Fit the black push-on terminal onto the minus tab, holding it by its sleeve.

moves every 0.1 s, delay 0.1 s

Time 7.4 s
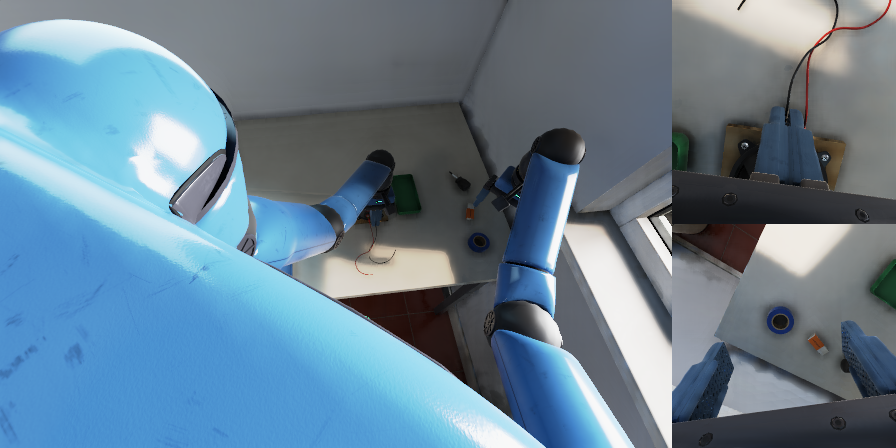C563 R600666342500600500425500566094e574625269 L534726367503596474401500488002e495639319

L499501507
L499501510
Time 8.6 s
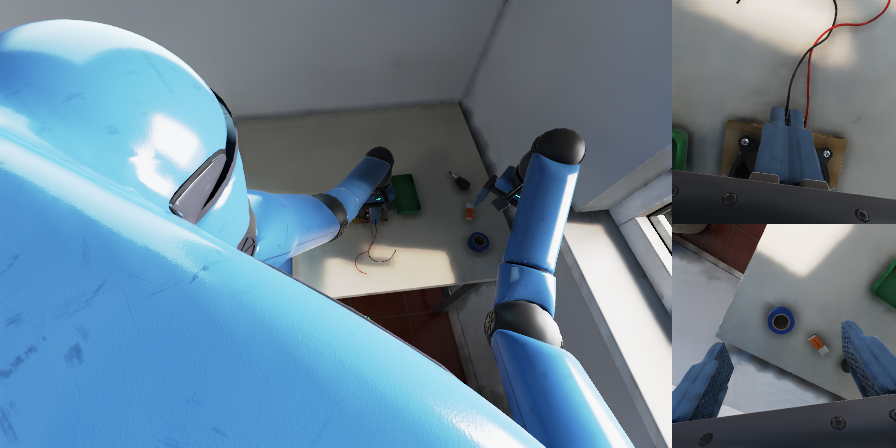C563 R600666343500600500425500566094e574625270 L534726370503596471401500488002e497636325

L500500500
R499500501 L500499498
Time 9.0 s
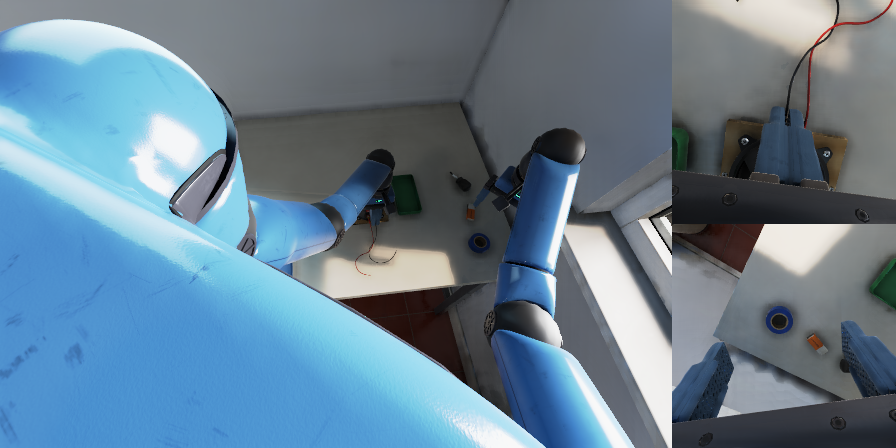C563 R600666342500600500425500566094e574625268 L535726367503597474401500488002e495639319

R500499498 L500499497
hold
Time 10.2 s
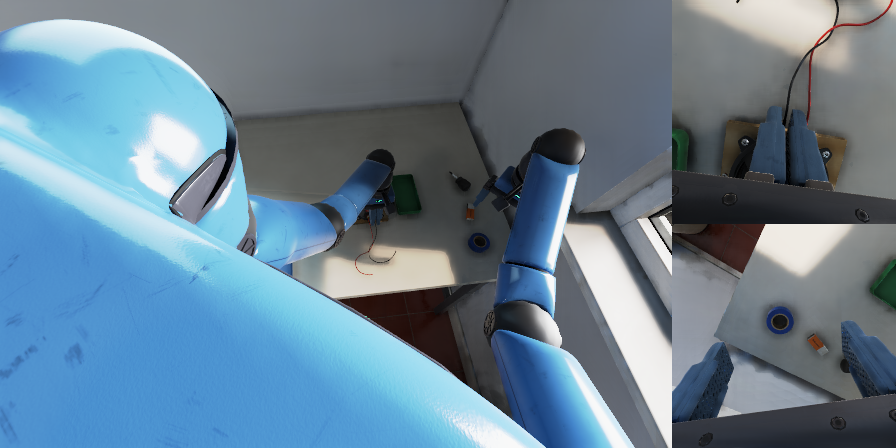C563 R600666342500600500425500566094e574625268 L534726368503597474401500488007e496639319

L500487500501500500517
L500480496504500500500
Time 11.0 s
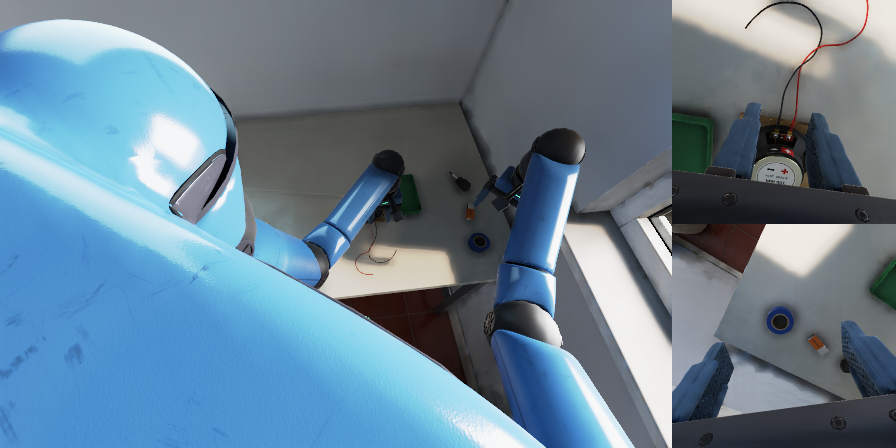C563 R600666342500600500425500566094e574625269 L535709362502600492401501488040e488647302

L500499499
hold
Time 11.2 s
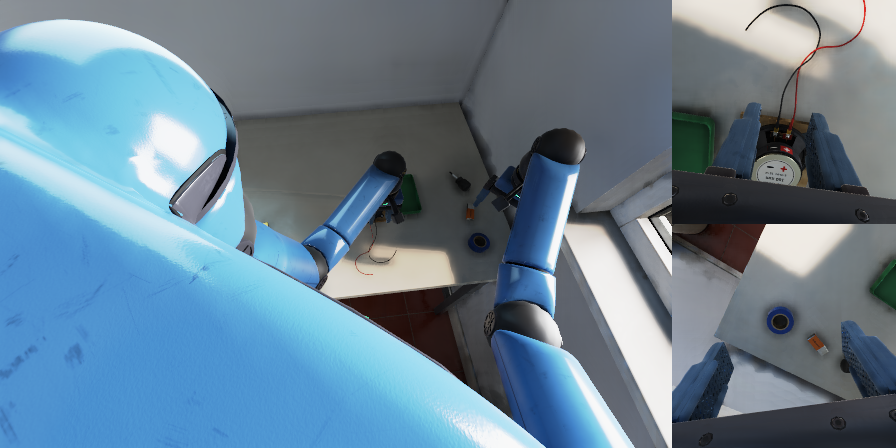C563 R600666342500600500425500566094e574625268 L535708361501600493401500488040e488647300

hold
hold
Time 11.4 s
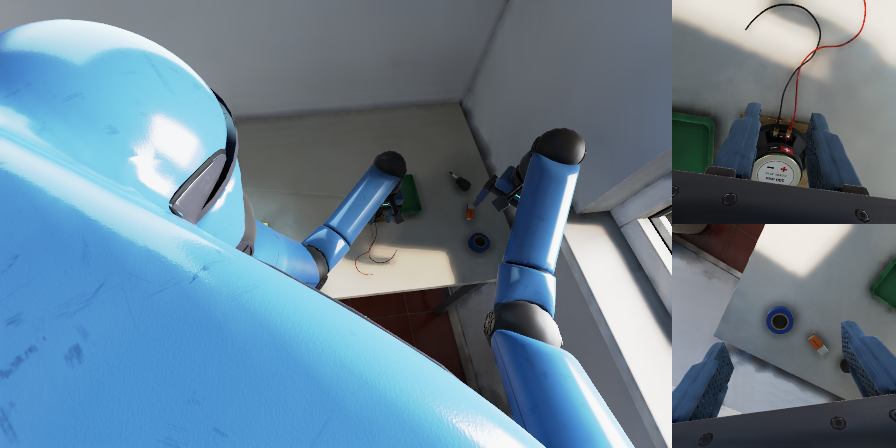C563 R600666342500600500425500566094e574625268 L535709361501600493401500488040e487647300

hold
hold
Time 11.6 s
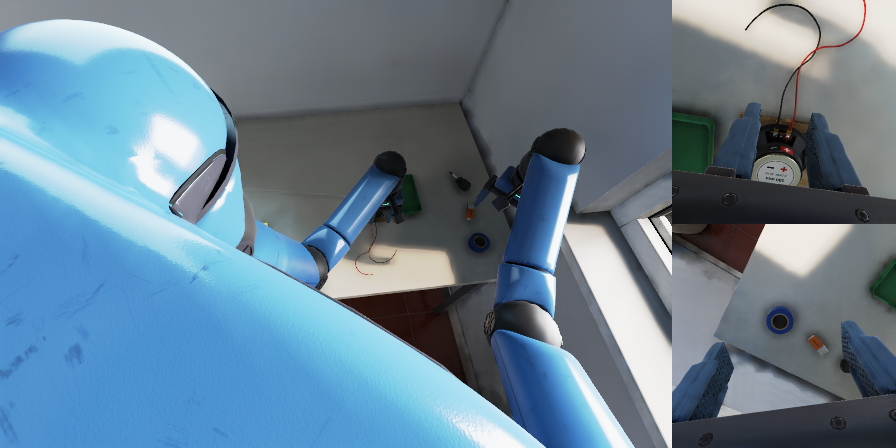C563 R600666342500600500425500566094e574625268 L535708361501600493401500488040e488647300

hold
hold
hold
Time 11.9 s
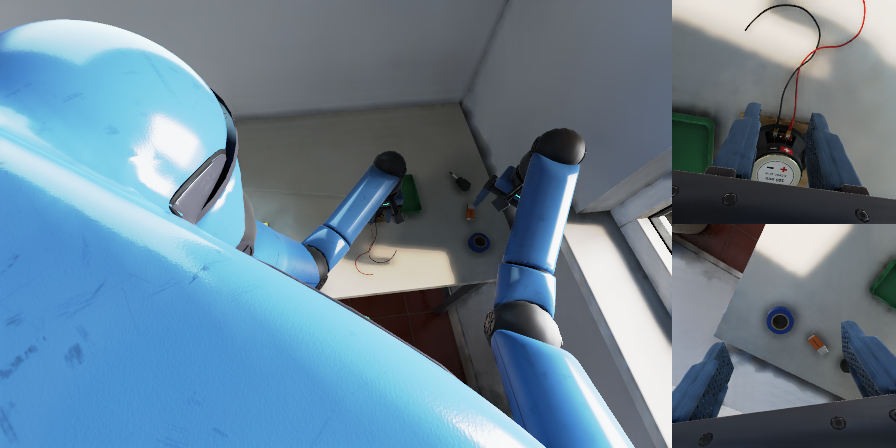C563 R600666342500600500425500566094e574625268 L535708361501600493401500488040e488647300

hold
hold
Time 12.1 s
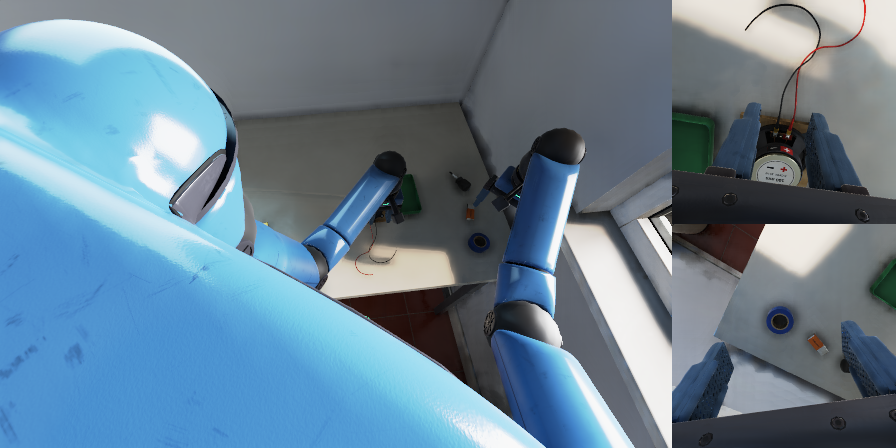C563 R600666342500600500425500566094e574625268 L535708361501600493401500488040e488647300

hold
hold
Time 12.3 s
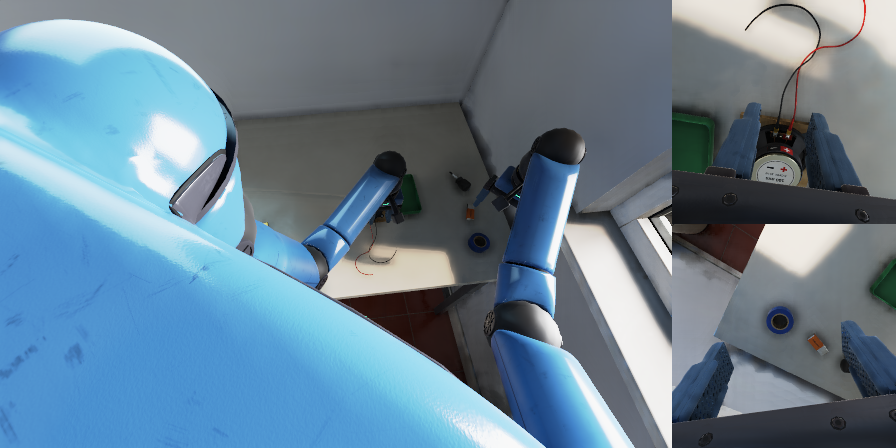C563 R600666342500600500425500566094e574625268 L535708361501600493401500488040e488647300

hold
hold
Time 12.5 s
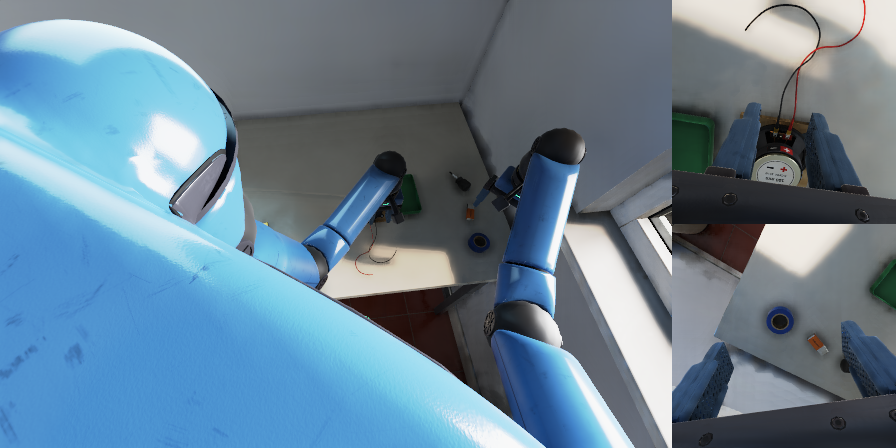C563 R600666342500600500425500566094e574625268 L535708361501600493401500488040e488647300

hold
hold
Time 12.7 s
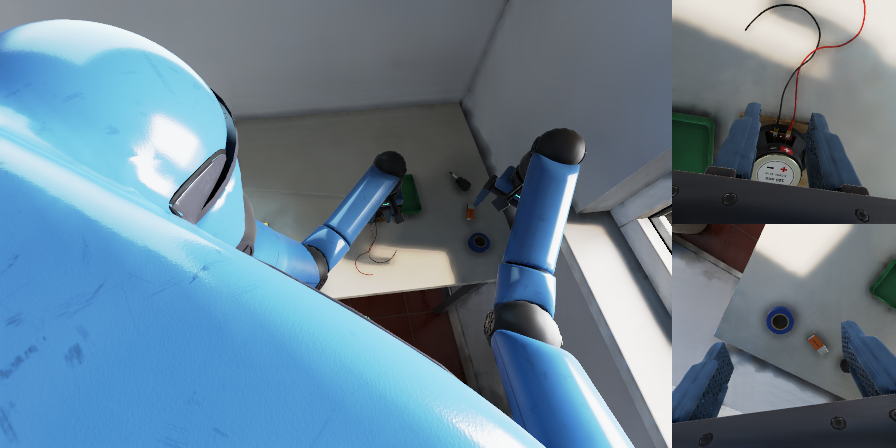C563 R600666342500600500425500566094e574625268 L535708361501600493401500488040e488647300

done
